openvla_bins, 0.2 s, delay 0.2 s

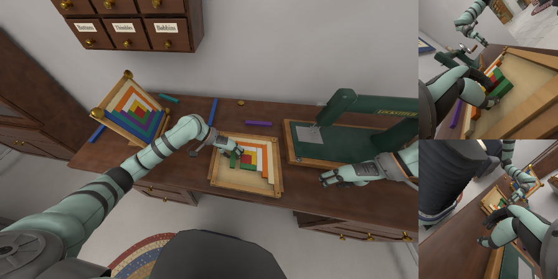R 369 134 418, 5 58 81, -98 -13 15, 26, tips 13 20 104, 20 59 105, 6 59 105. L 91 65 541, 37 59 72, -91 7 41, 25, tips 13 -22 104, 19 -58 105, 6 -60 106. Base. Head 11 41. Camera 514, -5 -58 -81

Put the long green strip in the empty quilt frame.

128 128 128 128 128 128 81 128 128 128 128 128 128 128 128 128 138 128 128 128 128 128 79 128 128 128 128 128 128 128 128 128 128 128 128 128 128
